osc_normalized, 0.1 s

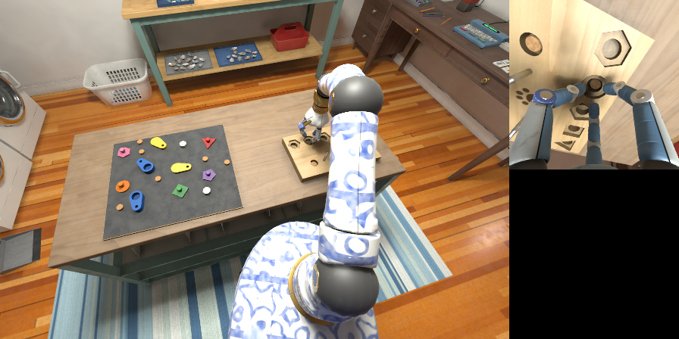R 621 -7 72, 1 1 -100, 96 29 1, 32, tips 0 -24 147, 21 12 147, -20 12 146. Base. Camera -19 159 775, 53 6 -85, 12 -99 0

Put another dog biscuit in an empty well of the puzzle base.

[-0.051, 0.112, 0.008, 0.001, 0.000, 0.014, 0.51, 0.000, 0.000, 0.000, 0.000, 0.000, 0.000, 0.000, 0.000, 0.000, 0.000, 0.000, 0.000]
